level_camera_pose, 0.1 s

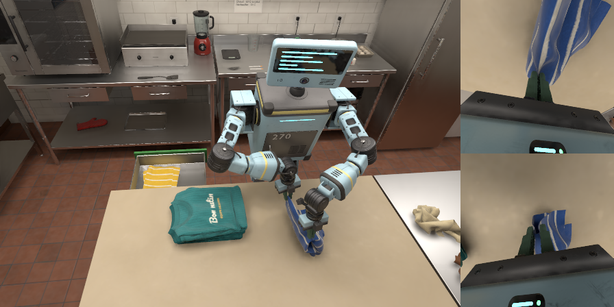R 312 1065 882, 17 98 0, 94 -17 29, 13. L 375 1054 664, 8 99 -13, 95 -4 29, 3. Base. Camera 2004, 2 67 75, 100 -3 0
R578766470517598500594483529013 L594763416508599487595496529003 B500500500

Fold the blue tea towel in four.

R574770470522598501592479532006 L592767416510599487595495532000
